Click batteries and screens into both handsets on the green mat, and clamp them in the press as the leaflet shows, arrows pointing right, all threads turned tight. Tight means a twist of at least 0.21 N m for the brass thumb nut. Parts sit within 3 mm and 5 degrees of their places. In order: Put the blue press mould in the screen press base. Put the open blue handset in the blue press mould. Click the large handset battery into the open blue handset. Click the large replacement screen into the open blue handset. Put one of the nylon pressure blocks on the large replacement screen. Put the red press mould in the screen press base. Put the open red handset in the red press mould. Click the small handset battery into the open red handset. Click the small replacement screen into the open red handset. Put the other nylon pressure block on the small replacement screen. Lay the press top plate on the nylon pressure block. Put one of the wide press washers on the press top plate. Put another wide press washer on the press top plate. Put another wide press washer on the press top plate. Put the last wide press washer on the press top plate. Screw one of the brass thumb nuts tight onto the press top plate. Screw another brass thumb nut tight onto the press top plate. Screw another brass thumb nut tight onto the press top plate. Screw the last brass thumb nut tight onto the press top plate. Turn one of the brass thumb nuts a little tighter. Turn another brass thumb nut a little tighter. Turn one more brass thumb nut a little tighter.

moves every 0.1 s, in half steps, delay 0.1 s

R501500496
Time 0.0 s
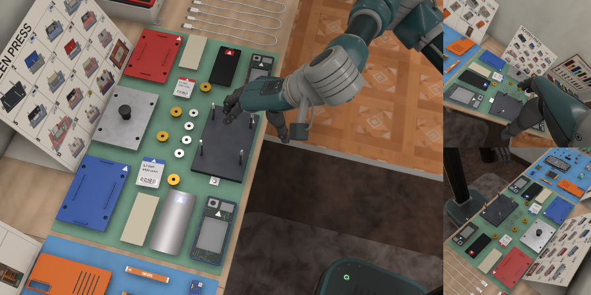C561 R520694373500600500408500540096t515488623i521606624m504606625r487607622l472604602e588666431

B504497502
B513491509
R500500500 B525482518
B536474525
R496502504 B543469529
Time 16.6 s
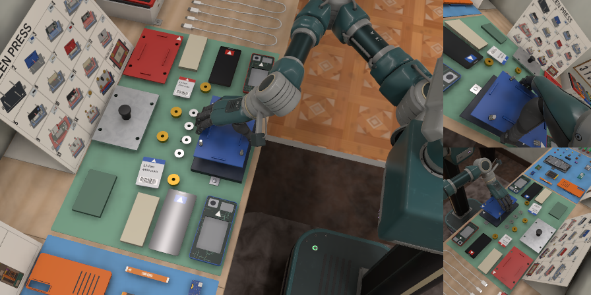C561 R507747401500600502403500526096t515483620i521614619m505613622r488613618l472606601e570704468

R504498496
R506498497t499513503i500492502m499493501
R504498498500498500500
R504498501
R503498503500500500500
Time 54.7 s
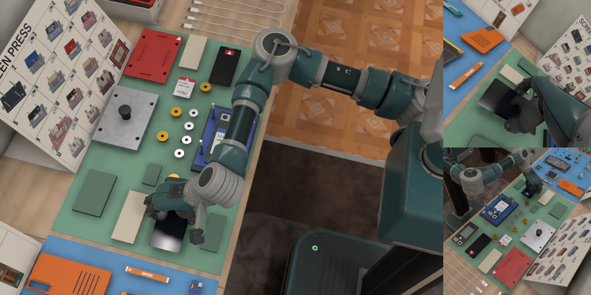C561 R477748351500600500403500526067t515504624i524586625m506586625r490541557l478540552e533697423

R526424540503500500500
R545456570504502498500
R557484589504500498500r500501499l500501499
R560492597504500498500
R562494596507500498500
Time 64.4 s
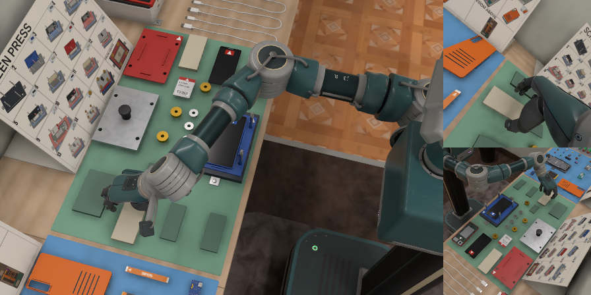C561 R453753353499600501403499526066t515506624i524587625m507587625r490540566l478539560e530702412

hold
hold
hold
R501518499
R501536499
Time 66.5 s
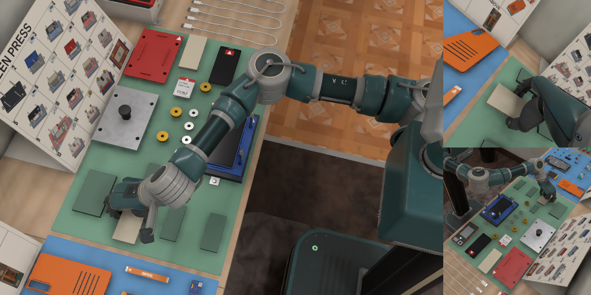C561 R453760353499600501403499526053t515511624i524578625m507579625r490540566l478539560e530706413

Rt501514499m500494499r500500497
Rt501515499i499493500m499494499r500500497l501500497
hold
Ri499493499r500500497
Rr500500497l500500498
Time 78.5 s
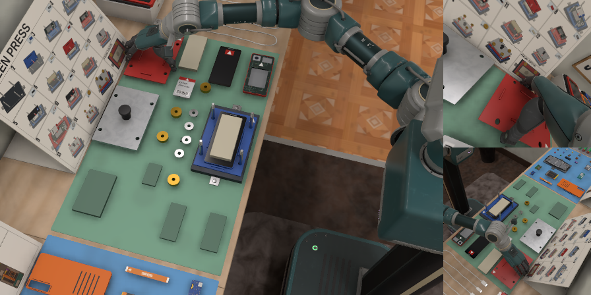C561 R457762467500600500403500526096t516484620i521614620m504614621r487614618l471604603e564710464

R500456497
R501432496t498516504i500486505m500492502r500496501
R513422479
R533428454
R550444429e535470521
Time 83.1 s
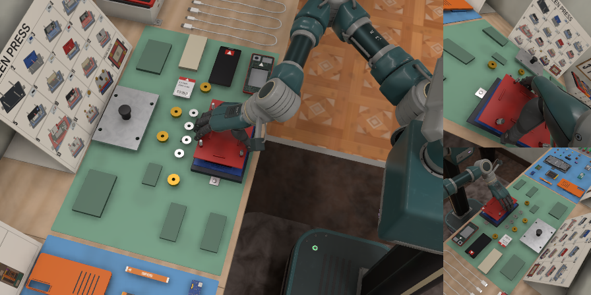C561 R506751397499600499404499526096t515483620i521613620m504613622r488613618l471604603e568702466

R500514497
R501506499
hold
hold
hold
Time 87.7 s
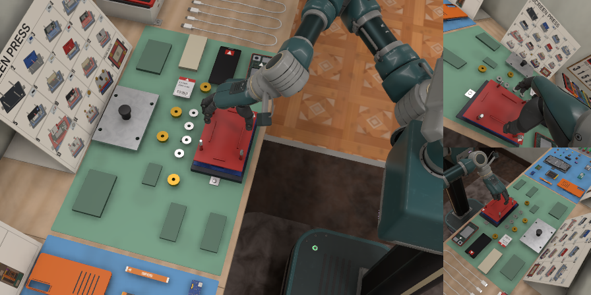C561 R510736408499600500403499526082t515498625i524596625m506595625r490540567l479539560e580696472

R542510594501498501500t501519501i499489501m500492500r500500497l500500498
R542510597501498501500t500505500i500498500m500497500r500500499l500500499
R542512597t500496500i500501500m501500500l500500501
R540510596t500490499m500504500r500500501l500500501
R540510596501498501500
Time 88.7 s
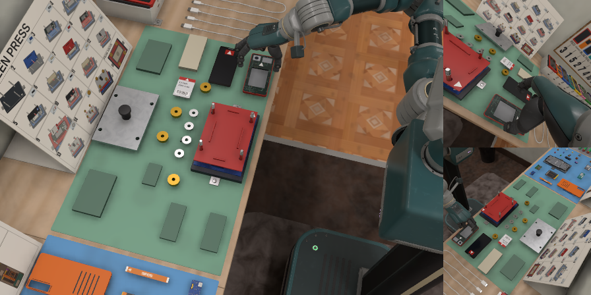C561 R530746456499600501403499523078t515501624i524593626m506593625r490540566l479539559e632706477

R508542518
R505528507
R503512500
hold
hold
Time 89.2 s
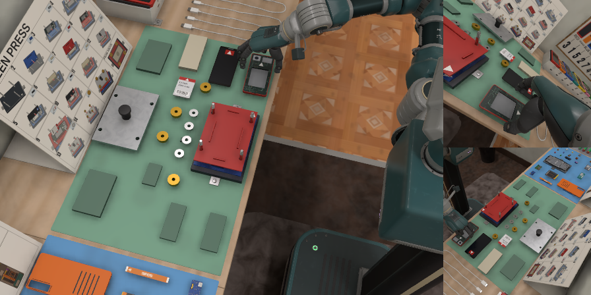C561 R531752459499600501403499522078t515501624i524593626m506593625r490540566l479539559e635707476

R500500497
R500516497
R500534497
R503536497
R503528497
R503514497
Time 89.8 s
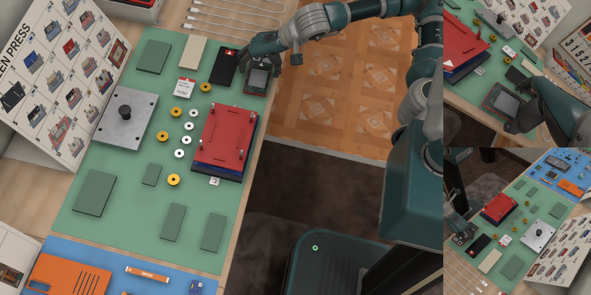C561 R531759459499600501403499522078t515501624i524593626m506593625r490540566l479539559e635707476

hold
hold
Rt500503500i500499500m500497500
Rt500505500i500497500m500495500
Rt500505500m500495500
Rt500505500i500497500m500495500
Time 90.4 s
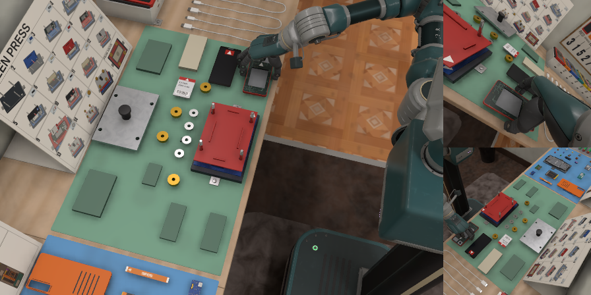C561 R531759459499600501403499523070t515505624i524590626m506589625r490540566l479539559e635707476

Rt500505500i500497500m500495500
Rt500505500i500497500m500495500
Rt500504500i500497500m500501500
Rt500499500i500497500m500501500
Ri500497500
Rt500504500i500500499m500497500
Rt500513500i500497500m500494500r500501498l500500498
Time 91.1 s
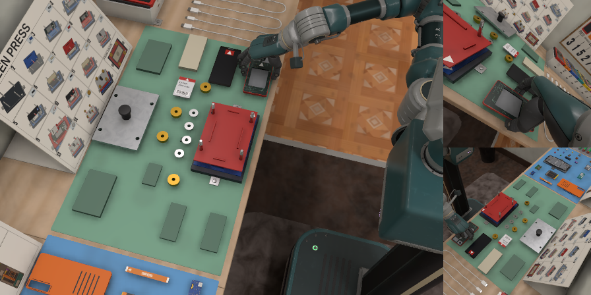C561 R531759459499600501403499523065t515507624i524586626m506587625r490540566l479539559e635707476

Rt501521498i500493500m500490499r500500497l501500497
Rt501521498i499491500m500490498
Rt501521498i499490500m500488498r500500497l501501497
Ri499489500r500500497
Rt501521497l500500498
Rr500500497l500500498
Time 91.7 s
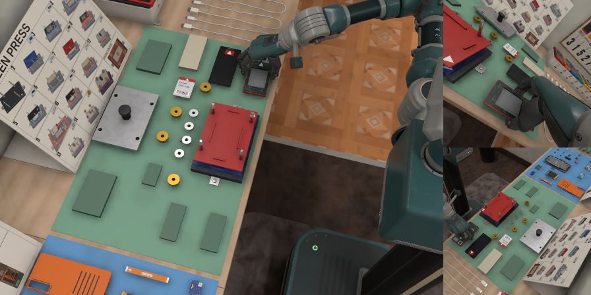C561 R531759459499600501403499523061t515510625i523586626m507586625r490540561l479540555e635707476

R500496497
R500484497r500501497l500501498
R500466497
R501442499
R500422494r500501499l500501499
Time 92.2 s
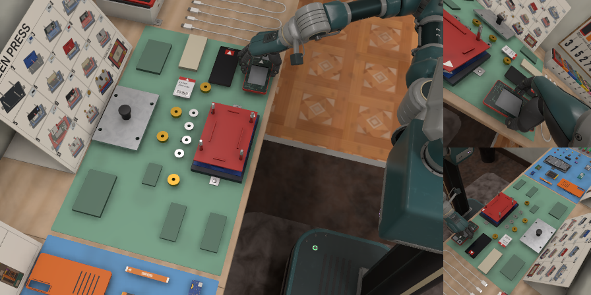C561 R531753459499600501403499523061t516510624i523586626m507586625r490541558l478541552e635707476

R493408481503500500500
R485406460
R472430432504500498500r499501499l500501499
R463462407504502498500
R456488393506502497500e394472507
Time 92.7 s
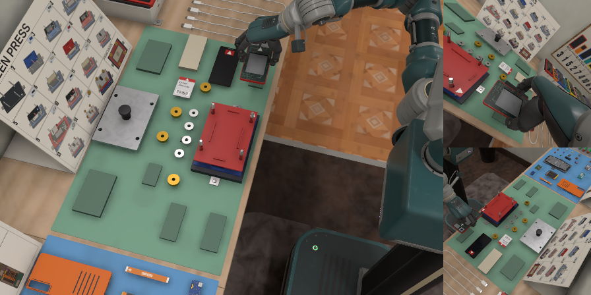C561 R525734447499600503403498523061t516510624i524586626m507586625r490542556l478542551e621705479

R456500390506502497500e387466500
R456502393507502498500e378470489
R458508392506502500500e373482480
R456510393506502500500e374480470
R459514399e380482457
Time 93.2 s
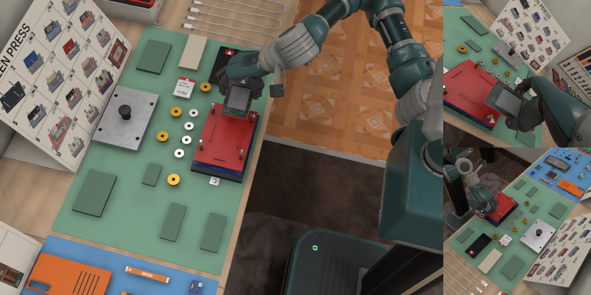C561 R513736419501600508403498525061t516510624i524586626m507586625r490542556l478542551e587697475

R466524413503500500500
R474536433503500500500
R487542458
R495540479
R500524492
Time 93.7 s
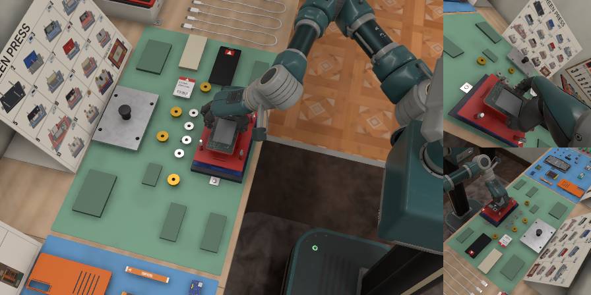C561 R507745404501599510403498525061t516510624i524586626m507586625r490542556l478542551e570698467

hold
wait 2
R504502498
R507506498499500499500
R507510498
R504508498
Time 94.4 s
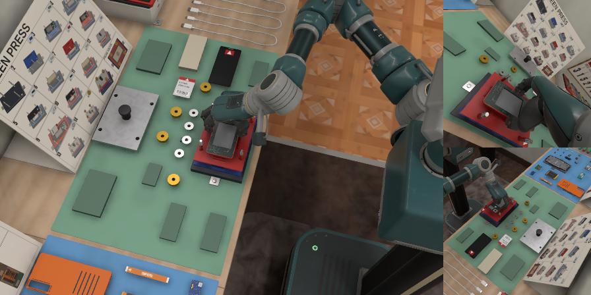C561 R508747404501600509403499525061t516510624i524586626m507586625r490542556l478542551e570700468

R501508499
R500506497
hold
hold
hold
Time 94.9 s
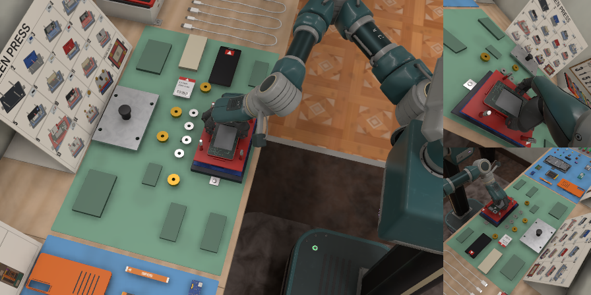C561 R508749404501600509403499525061t516510624i524586626m507586625r490542556l478542551e570700468

Rt500511499i500495500m500494499
Rt500499500i500499500m500499500
Ri500501500m500501500
Rt500499500i500502500m500502500
Rt500499500i500503500m500503500
Rt500498500i500503500m500503500
Rt500493500i500506500m500505500r500500503l501498503
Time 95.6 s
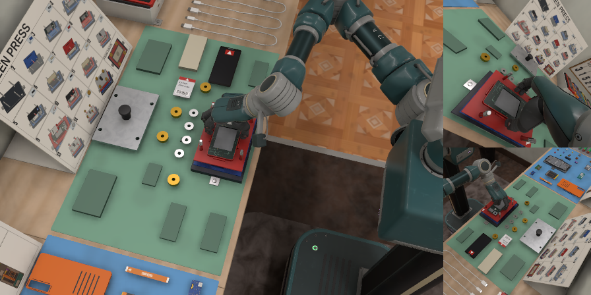C561 R508748404501600509403499525068t515507624i524590626m507589625r490542556l478542551e570700468

Ri500504500r500499504l501497504
Ri500501500r500498507l500498504
Rl501498503
R503490497r500499504l501499504
R500474497l501500504
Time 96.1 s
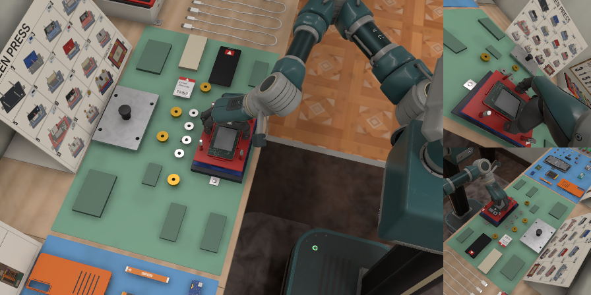C561 R508747404501600509403499525076t515501624i524592626m507593625r490540564l479539557e570700468

R500462497r500500502
R500458497r500500502
R501466499i500501500l500500501
R501482499
hold
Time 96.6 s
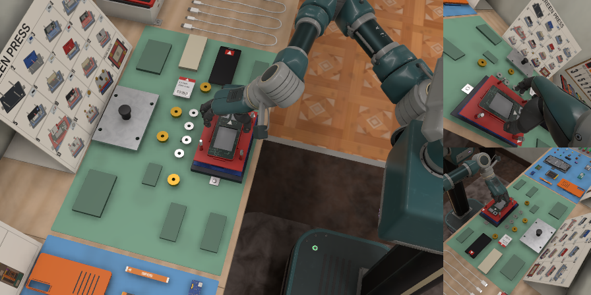C561 R508740404501600509403499525077t515501624i524592626m507593625r490540566l479539560e570696467

hold
R488494516499502501500t500503500i500499500m500497500
R475488537t500505500i500493500m500495500
R461490559496500502500i500491500
R453494570496500502500t500505500i500497500m500495500
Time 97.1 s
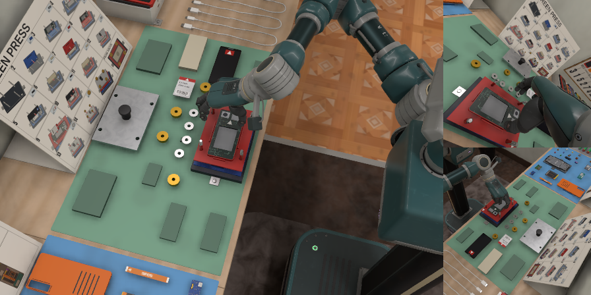C561 R503738411501600508403499526068t515505624i524587626m507589625r490540566l478539560e574697469

R445498579496500502500t500505500i500497500m500495500
R442498582497500503500t500501500i500501500m500499500
R442500585496500504500t500513499i499493499m499494499r500501499l500500499e523506510
R443502584494500503500t499502500i500499500m500499500r500501500l501500500
R446514581494502503500t500509500i500497500m500495500
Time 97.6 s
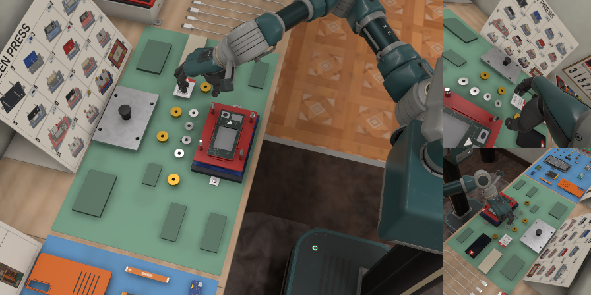C561 R488739433500600504403499526053t515514624i523582625m506582625r490540565l478539559e580699473

R451530569t500496500i501502500m500501500r500500501
R466548550m500501500
R479554529499500501500i500501500
R492552512
R497540503
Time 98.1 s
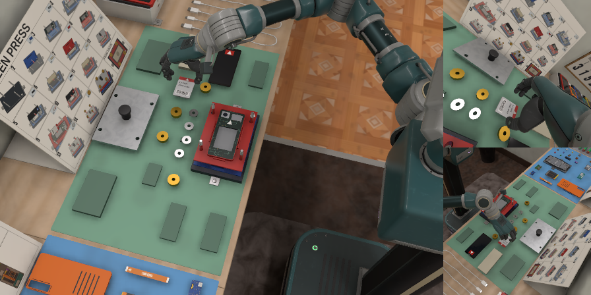C561 R480750446500600501404499526058t515511624i524584626m506583625r490540566l479539560e580705473

R501522499
hold
hold
hold
R501518499
R500534497
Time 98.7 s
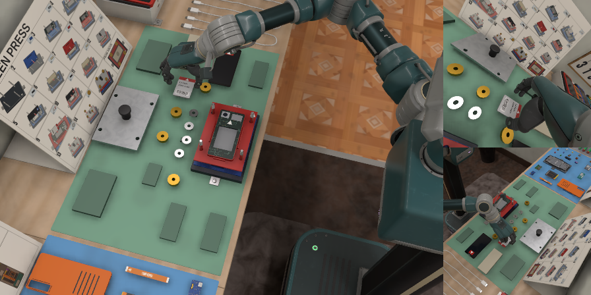C561 R479754446499600501404499526058t515511624i524583626m506583625r490540566l479539560e580706473

R503538497
R503528497
R503514497
hold
hold
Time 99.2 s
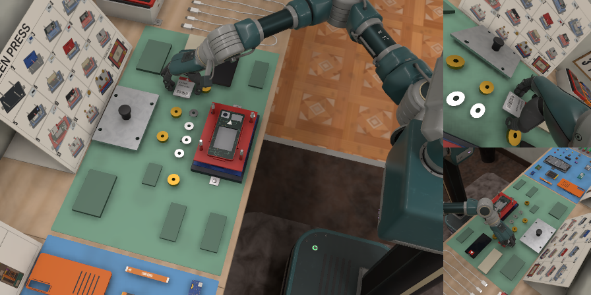C561 R480760446499600501404499526058t515511624i524583626m506583625r490540566l479539560e580709473

Rt500504500i500498500m500497500
Rt500506500i500495500m500495500
Rm500495500
Rt500505500i500495500m500495500
Rt500504500i500495500m500495500
Rt500504500i500495500m500495500
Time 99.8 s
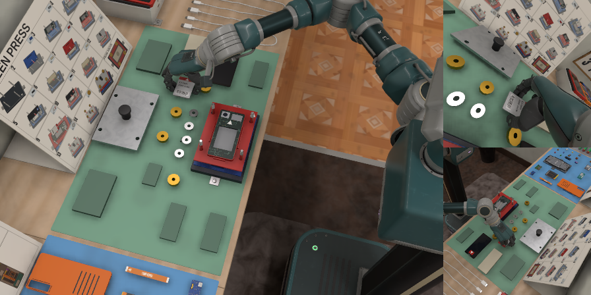C561 R480760446499600501404499526046t515516624i524577626m506577625r490540566l479539560e580709473

Rt500504500i500494500m500495500
Rt500499500i500499500m500499500
Rt500505499i500498499m500498499r500500499l500500499
Rt501511499i499496499m500496499r500500497l500500497
Rt501516498i499493499m500494498
Rr500500497
Rt501515498i500492499m500492498r500500497l501500497
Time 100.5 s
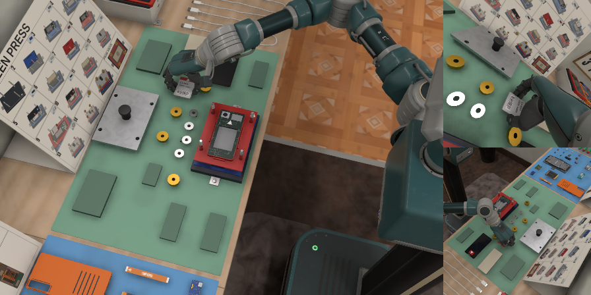C561 R480760446499600501404499526042t515518624i523574625m506574625r490540564l479539557e580709473

hold
Rr500500497
Rr500500497l500500498
R494494500
R489490501r500501497l500501498
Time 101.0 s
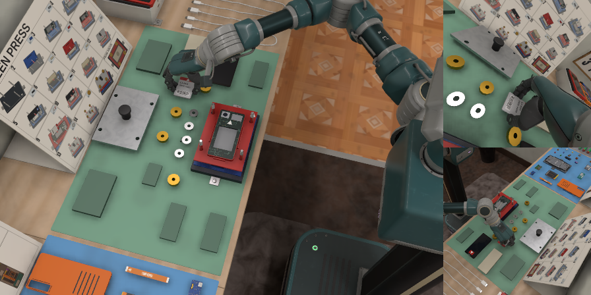C561 R479760446499600501404499527041t515517624i524574626m507574625r490540559l479539553e580709473

R486494501
R489504501
R494506500t501516497r500501499l500501499
hold
hold
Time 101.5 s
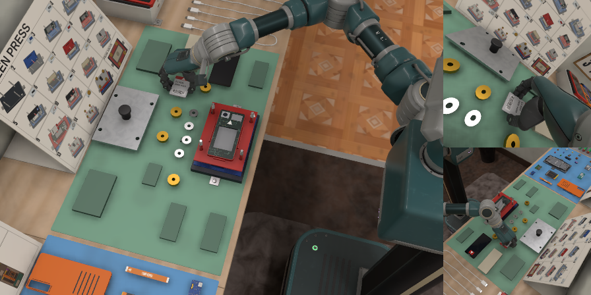C561 R477760446499600501404499526044t515516624i524575626m507575625r490542557l478541552e578709472

Rt500508499i499496499m500496499
Rt500499500i500499500m500499500
Ri500501500m500501500l500499501
Rt500498500i500502500m500502500
Rt500498500i500503500m500503500
Rt500497500i500503500m500503500
Rt500494500i500507500m500506500r500499502l501500502
Rt500494500r500499506l501498503
Rt500494500l501499505
Rt500497500i500501500
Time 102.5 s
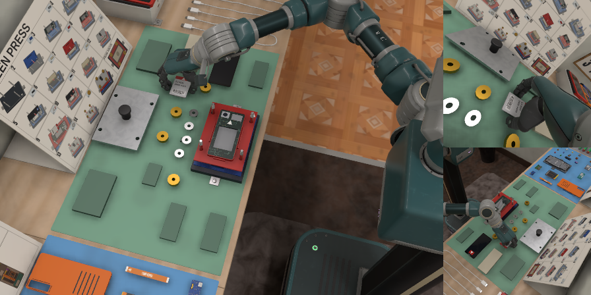C561 R477760446499600501404499526057t515510624i524582626m507581625r490540561l479539555e578709472

R501490499t500501500m499501500r500500502l500500503
R501476499r500500502
R500466497t500503500l500500502
R501462496r500500502
R501470496
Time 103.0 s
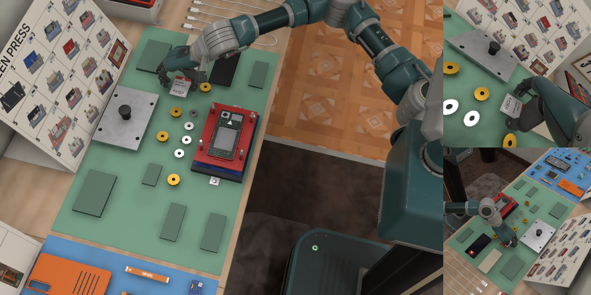C561 R477755446499600501404499526057t515511624i524582626m506582625r490540565l479539559e578707472

R503484497
R501494499
hold
hold
R505498510t500499500i500501500m500501500
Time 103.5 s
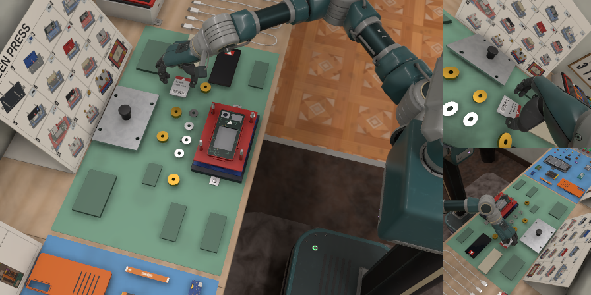C561 R477753446499600501404499526056t515511624i524582626m506582625r490540565l479539559e578706472

R508498521
R511498526
R510500519
R506500508
hold
